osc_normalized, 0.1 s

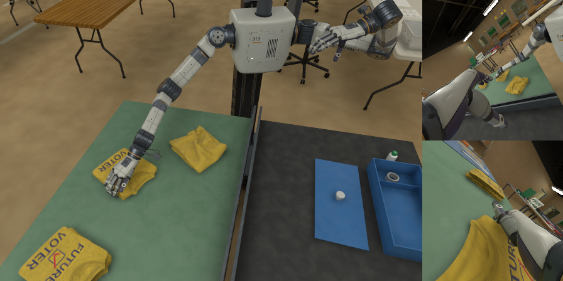R 614 -693 800, 23 -22 -95, 69 -65 32, 0, tips 56 104 75, 21 109 123, 4 105 125, -13 110 121, -35 110 99. L 451 121 1270, -1 -39 -92, 3 92 -39, 96, tips 15 12 123, 21 -104 125, 4 -107 126, -12 -107 122, -28 -105 102. Camera 1330 -413 1769, -70 9 -71, 13 99 0

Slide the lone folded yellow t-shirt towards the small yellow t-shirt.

[-0.054, 0.016, 0.002, 0.003, 0.003, -0.004, 1.00, 0.000, 0.000, 0.000, 0.000, 0.000, 0.000, 0.000, 0.000, 0.000, 0.000, 0.000, 0.000, 0.000, 0.000, 0.000, 0.000, 0.000, 0.000, 0.000, 0.000, 0.000, -1.00, 0.000, 0.000, 0.000, 0.000, 0.000, 0.000, 0.000, 0.000, 0.000, 0.000, 0.000, 0.000, 0.000, 0.000, 0.000]
